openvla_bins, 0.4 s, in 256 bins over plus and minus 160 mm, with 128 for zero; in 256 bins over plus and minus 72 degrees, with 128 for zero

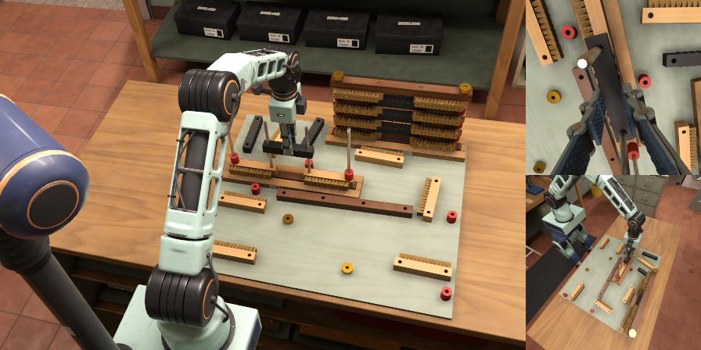R 71 -83 1570, 10 65 76, 27 -75 61, 23. Base. Camera 2131, -11 -64 -76

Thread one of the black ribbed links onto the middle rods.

133 158 163 128 128 128 0 128 128 128
